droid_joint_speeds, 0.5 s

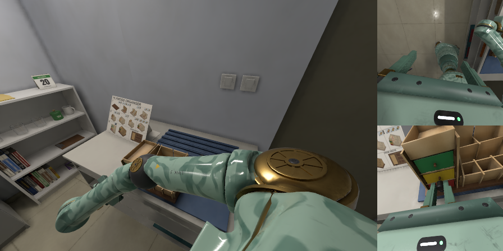R joints 75 -8 -118 44 98 -136 8, 550 -172 86, 24 -88 -40, -96 -27 0, 17. L joints 143 45 -115 109 159 -110 92, 403 219 414, 0 0 -100, 0 -100 0, 110. Torso joints 377. Base. Head -51 33. Camera 108 -69 614, 52 -66 -54, -78 -62 0

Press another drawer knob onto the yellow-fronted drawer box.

[0.02, 0.07, 0.00, 0.09, 0.00, -0.01, 0.03, 1.00, 0.00, 0.00, 0.00, 0.00, 0.00, 0.00, 0.00, 0.00, 0.000, 0.000, 0.000, 0.000, 0.00, 0.00]
